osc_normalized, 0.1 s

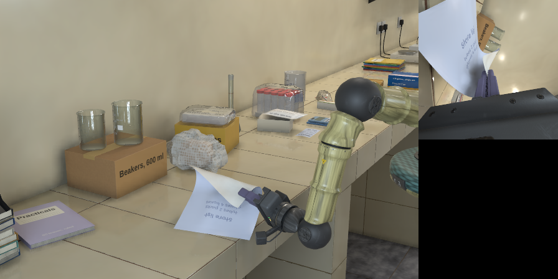R 606 -2 84, 51 -85 13, 47 40 78, 2. Camera 970 1328 638, -19 -94 -28, -98 20 -1

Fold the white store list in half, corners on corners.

[0.000, -0.001, 0.000, 0.000, 0.000, 0.000, 1.00]
